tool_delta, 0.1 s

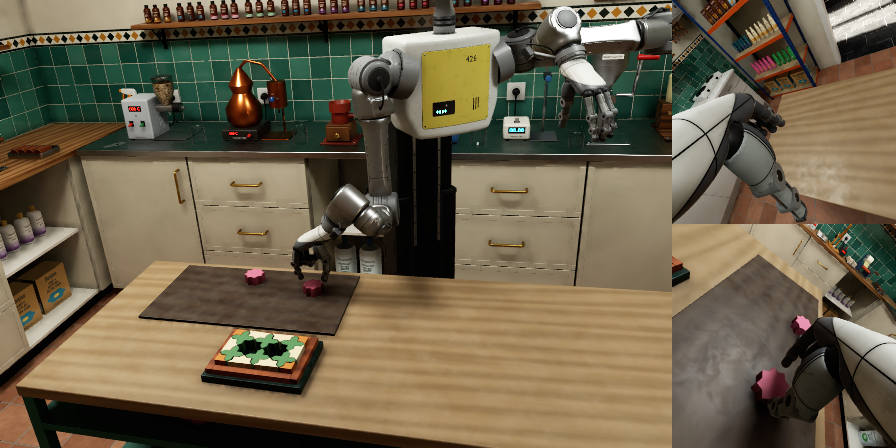R -113 733 1343, 0 100 0, -94 0 35, 30, tips 13 19 134, 16 83 135, 7 47 80, -11 43 71. L 514 369 1278, 0 100 0, -34 0 94, 104, tips 9 10 133, 25 -112 135, 6 -113 135, -11 -113 131. Base. Camera 1631, -3 40 92, 100 7 0

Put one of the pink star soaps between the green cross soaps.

R500500500500500500504t499497500i500503500m500500500r500500500 L500500500 B500500500
